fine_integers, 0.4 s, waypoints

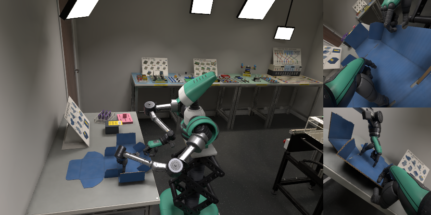R 374 93 887, 37 6 -93, 92 14 37, 7, tips 18 31 106, 18 63 108, 6 43 74, -10 40 66, -21 39 59. L 536 183 865, 0 -1 -100, 9 100 -1, 64, tips 16 8 123, 16 -98 125, 7 -44 74, -9 -41 66, -21 -39 60. Base. Camera 529 1429 1845, -15 -91 -40, -99 14 7
37420,9323,88690,18706,21698,4279,688,1778,3113,10646,1772,6268,10797,601,4333,7386,-970,4023,6613,-2150,3875,5944,53638,18253,86472,1460,31339,-192,6449,1580,850,12297,1557,-9828,12532,665,-4370,7371,-945,-4052,6632,-2134,-3914,5960,0,0,0

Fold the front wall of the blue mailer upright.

37610,9340,88568,18718,21714,4251,2,1756,3494,10651,1840,5473,10825,573,4345,7408,-972,4029,6622,-2132,3871,5945,53546,18348,84801,1530,31458,2,6453,1467,783,12381,1658,-9946,12524,665,-4376,7351,-947,-4054,6637,-2084,-3906,5898,3,0,-1
